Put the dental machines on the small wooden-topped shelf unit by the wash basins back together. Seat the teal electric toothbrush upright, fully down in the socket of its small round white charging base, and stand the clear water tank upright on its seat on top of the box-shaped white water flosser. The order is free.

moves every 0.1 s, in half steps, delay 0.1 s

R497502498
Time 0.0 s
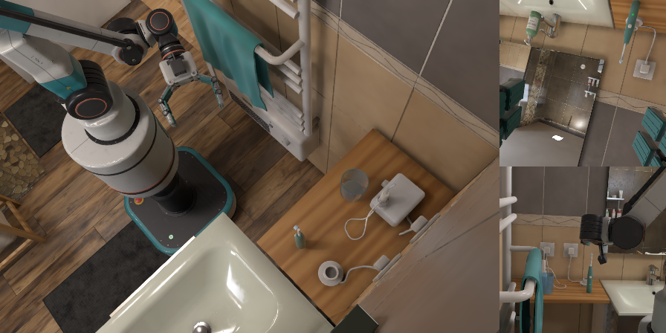C569 R439745375534529411593503537120e337651394

R504506488506506492500
R513514477515516481494
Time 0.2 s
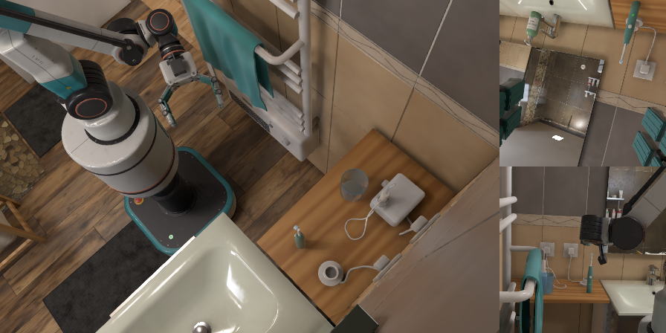C569 R439746374534529411593502536120e338650394

R526524464523526467500
R534534453530534455496
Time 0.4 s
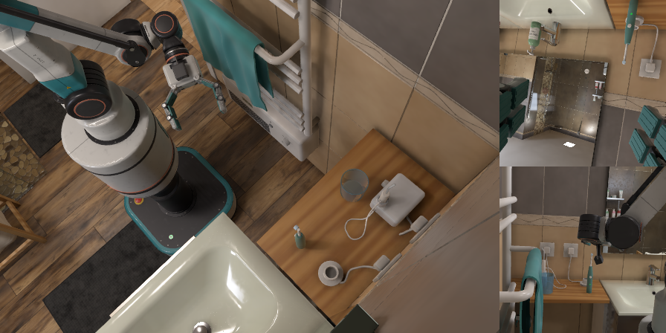C569 R441747372531531410595494531114e340650396

R538540448534538450500
R536542447535538449497
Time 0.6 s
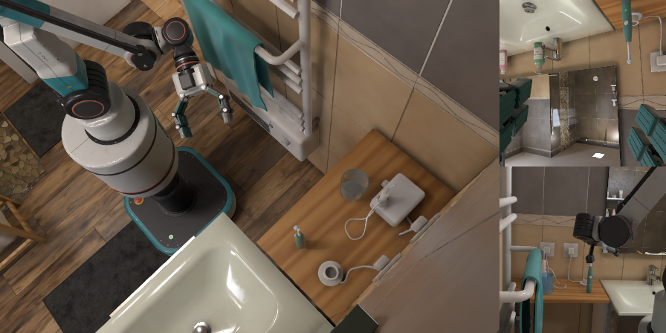C569 R446752366524538411595470513110e347649399

R536540447536538447500
R538540448536538447497
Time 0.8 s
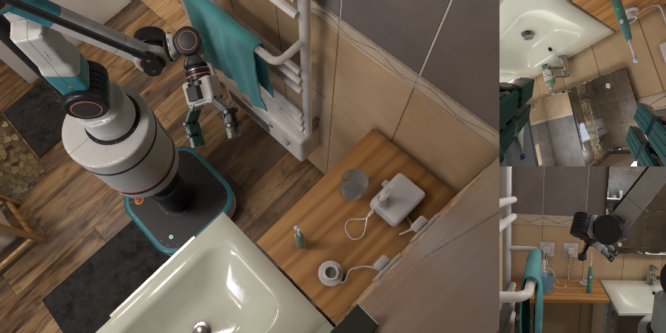C569 R449755362520544412590456499107e353649400

R538540448535538449500
R540540450535538449496
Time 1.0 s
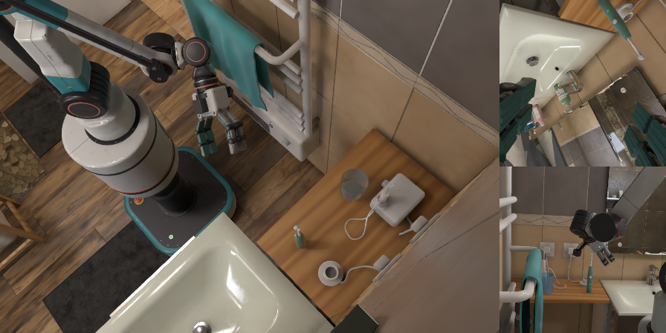C569 R455761355517553417573437474104e357649400

R540540450535538446500
R538540448535540446497
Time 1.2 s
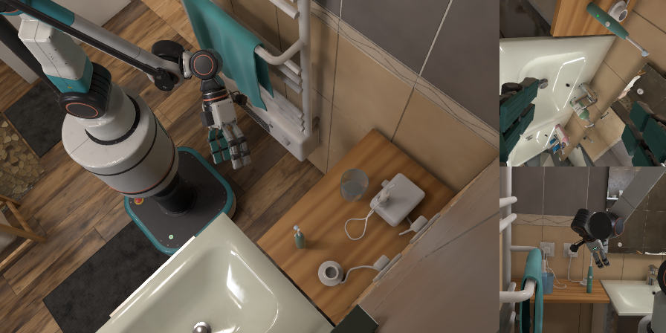C569 R459766349516561422554429455100e362650400

R537540450535540449500
R538540451535538449496
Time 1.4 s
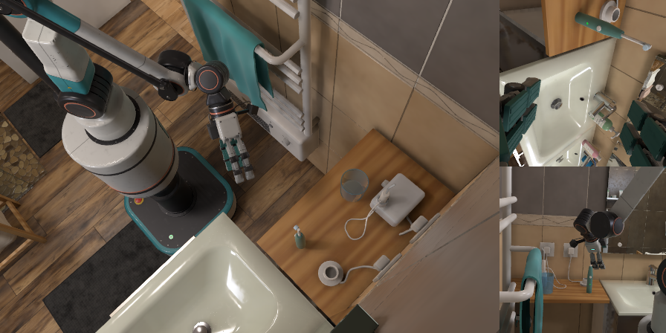C569 R464770344517568428531427439097e366650398

R540540450535540449500
R540540450535540449497
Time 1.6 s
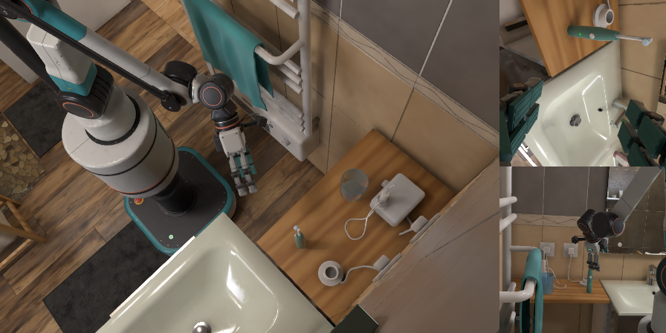C569 R469775338521573435506433426092e370651396

R540540450535540449500
R538540451537540450497
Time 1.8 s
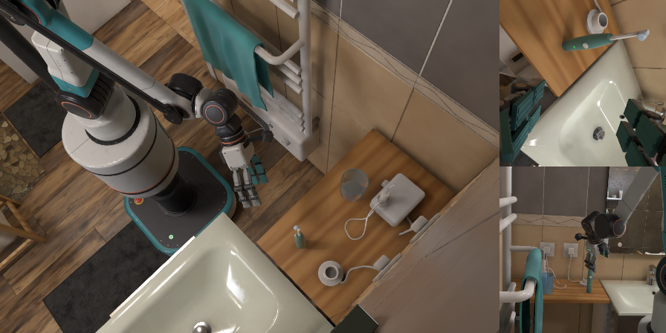C569 R473779332525577441482444419089e375652393

R538538451538540451500
R538538451540538450500
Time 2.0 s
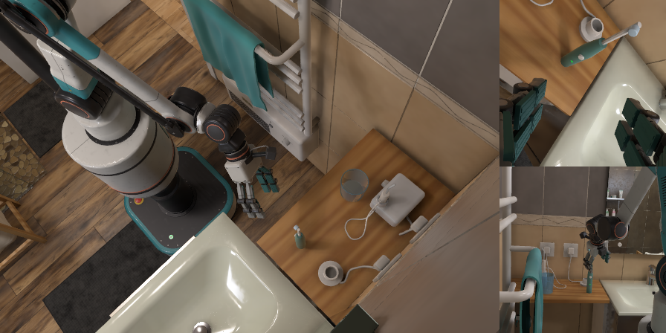C569 R478784327532579448459462417086e380654389

R533534458536532457500
R523524467530526468500
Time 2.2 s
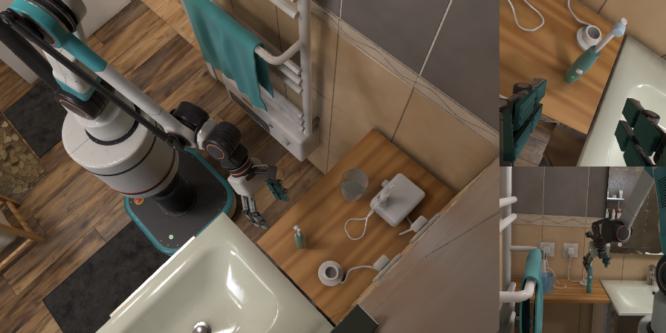C569 R483788321539580455442483420086e385656384

R513514480519516479500
R503506492507506491497
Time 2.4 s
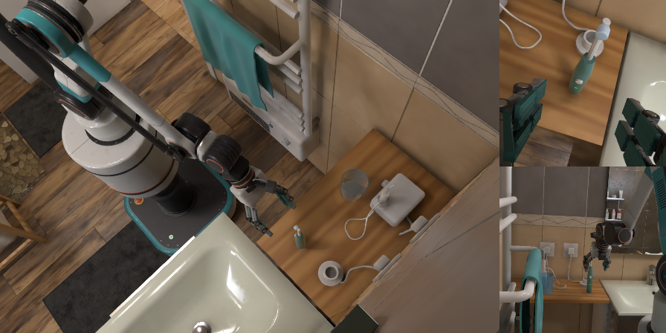C569 R485790318544580459434498425086e388658380

hold
hold
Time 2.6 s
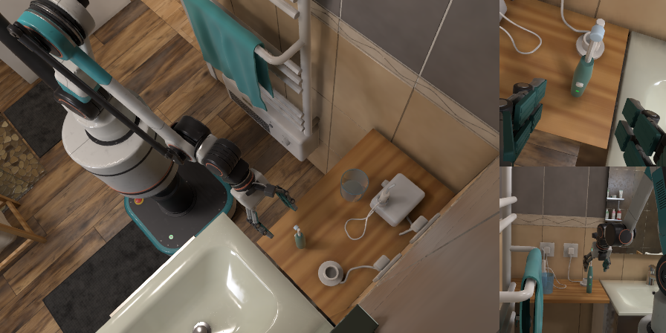C569 R486791318545580460433500426086e389658379

hold
hold
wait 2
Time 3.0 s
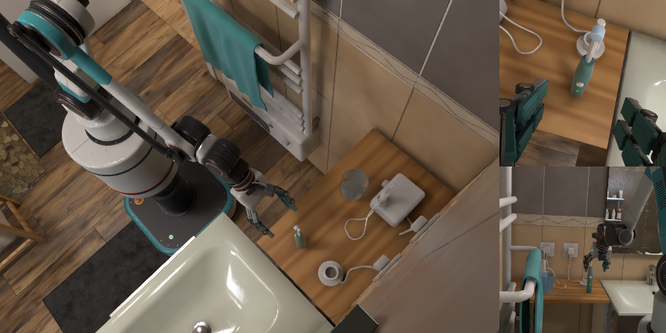C569 R486791318545580460433500425083e389658379

R496500499
R493502499
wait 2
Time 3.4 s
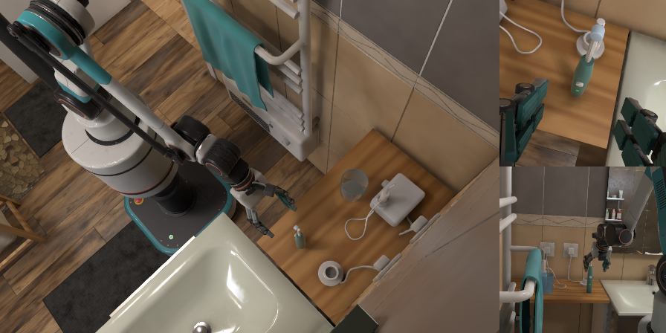C569 R485791318545580460433500425083e388658379

R500504497500500500496
R513520487498496499500
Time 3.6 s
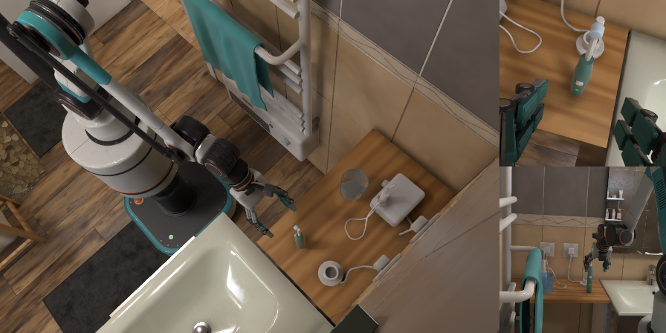C569 R485791318545580460433500425083e388658379

R526542477498494496490
R538564464497494495500
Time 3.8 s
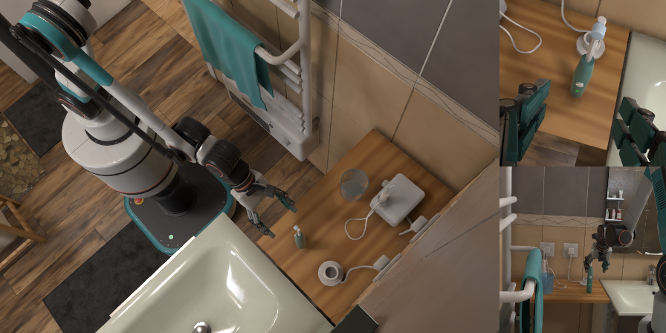C569 R487793317546579460434500425079e391660377

R546574457497494495493
R544570461497494498500
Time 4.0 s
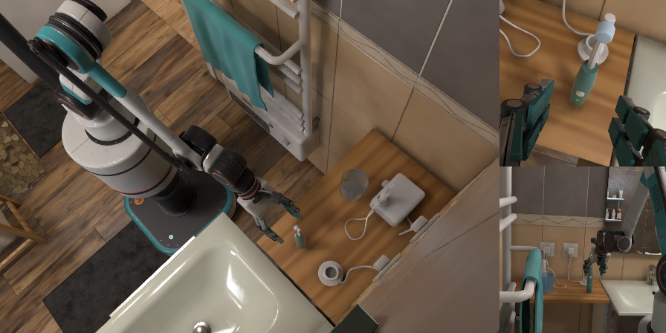C569 R491800313549578460436500423071e399665372

R535560469
R523542480
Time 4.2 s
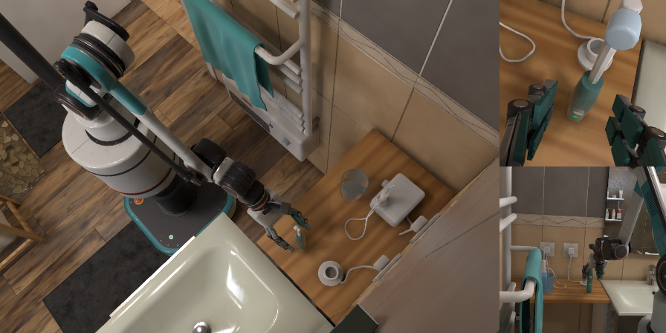C569 R497808308551576460438500422064e407672366

R513524487500500500460
R503512492501500498460
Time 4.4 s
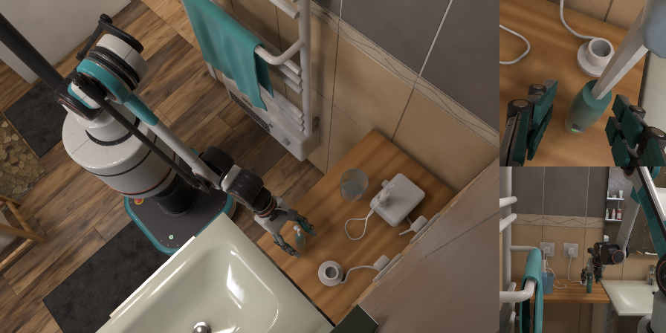C569 R500813306551576460438500421064e411676363

R500506497501500498469
hold
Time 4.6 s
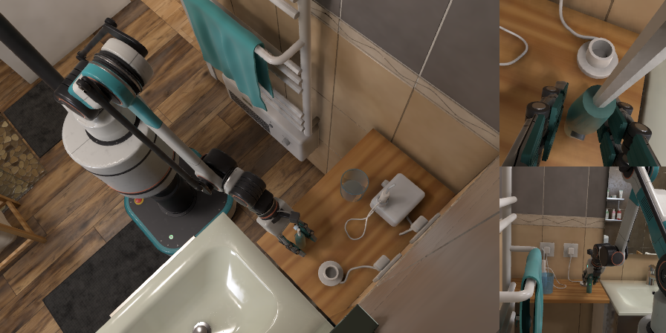C569 R501814305551576460438500421042e412678362

hold
R498480499
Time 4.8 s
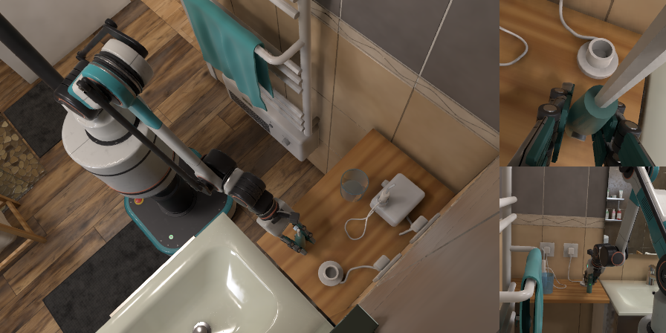C569 R501814305551576460438500421028e412678362

R500456497502500501494
R503440490
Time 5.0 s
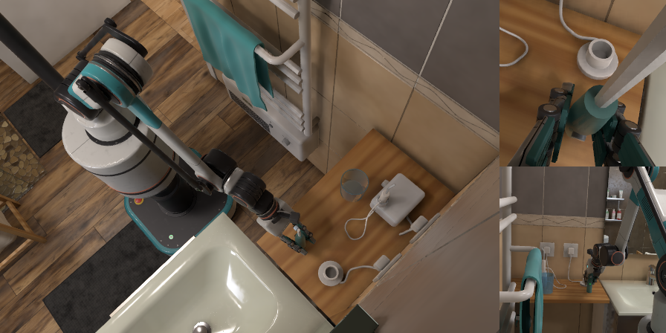C569 R502813305551576460438500421028e411677362

R513438480502500504500
R532458462505500507500
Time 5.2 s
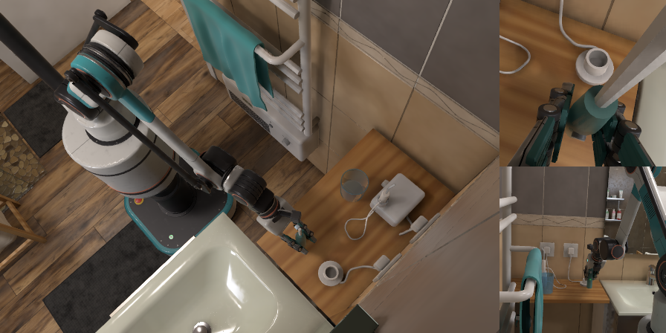C569 R502806304550577461438500421028e407673365

R548482449507500508500
R553496442508500509500
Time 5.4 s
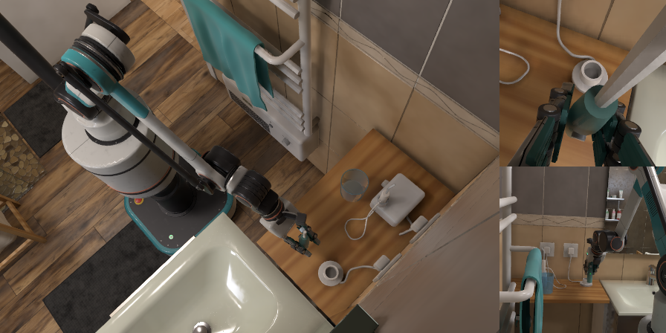C569 R506801301548579462438500421028e406671365

R552500444508500509500
R550500446508500509500
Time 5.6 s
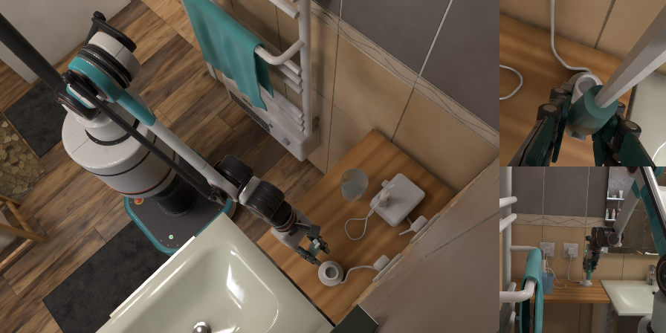C569 R512801294544583465438500421028e408674362

R548502449507500511500
R535512459505500507500
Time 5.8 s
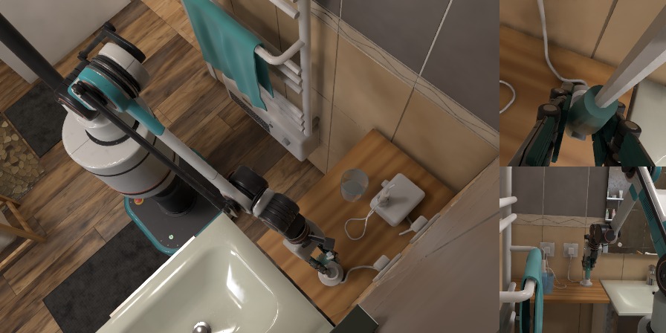C569 R518801288541586468438501421028e412679359

R522520472503500502500
R507514488502500501500
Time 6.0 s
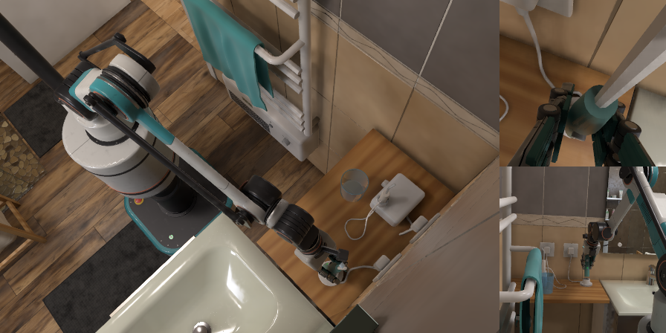C569 R523802283538588470438500422028e415683356

R498504499
hold
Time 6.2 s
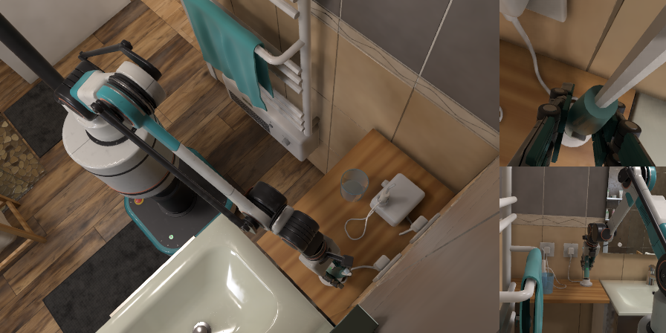C569 R525804282537588471438500421028e416686354

hold
hold
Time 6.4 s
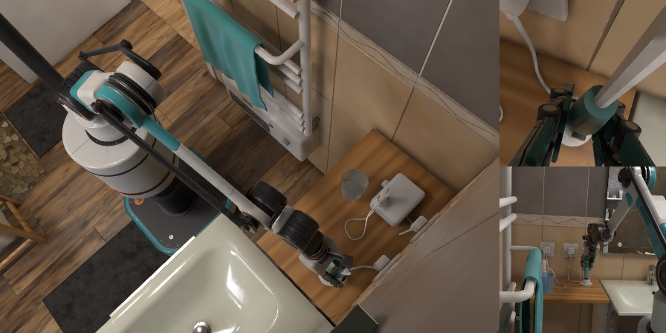C569 R524804282537588471438500422028e416685355

R498504499
R497506500
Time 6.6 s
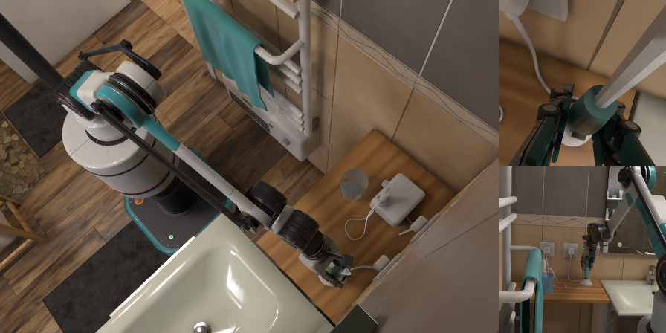C569 R525804282537588471438500422028e416686354

R497508500
R497508500
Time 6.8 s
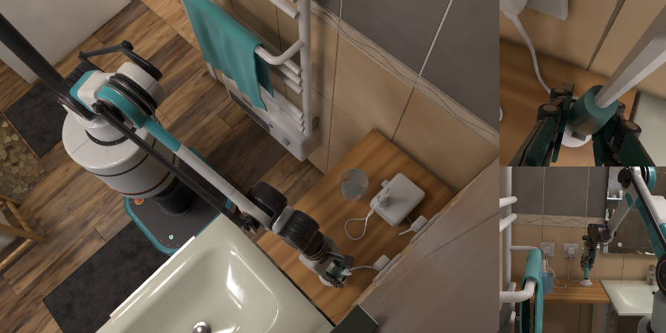C569 R525805282537588471438500422028e417686354

R498506499
R500504497
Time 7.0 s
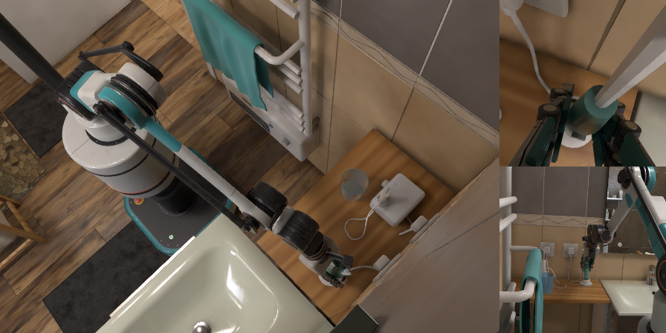C569 R525806282537588471438500422028e417686354

R496504499497500495500
R492506504492500491500
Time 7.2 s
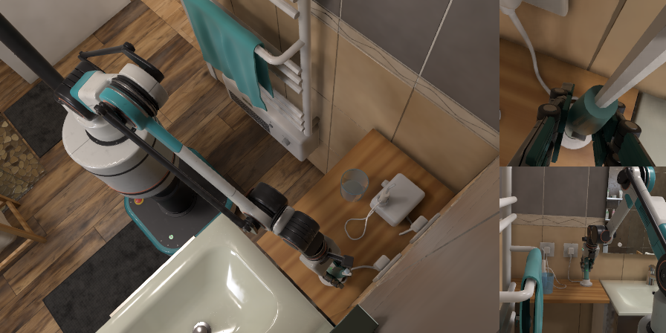C569 R525806282537588471438500422028e418687354

R488506506491500488500
R491506505491500488500
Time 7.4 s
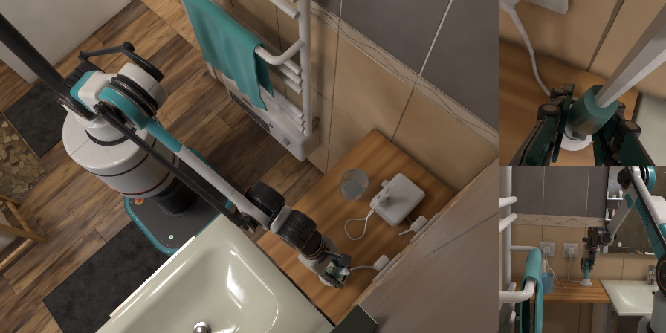C569 R524807282540586468438500422028e417686354

R490506503490500490500
R492506504492500491500
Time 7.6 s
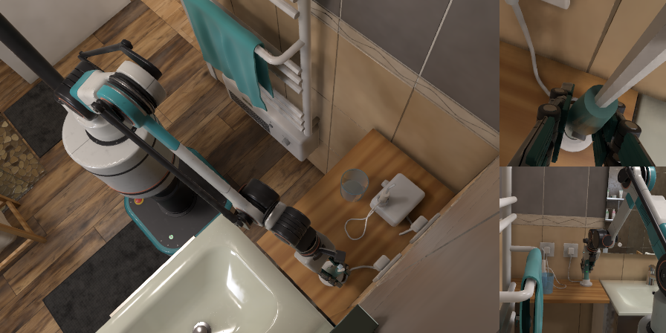C569 R524808283544583465438500422028e417686355

R492508504495500491500
R492508504495500491500
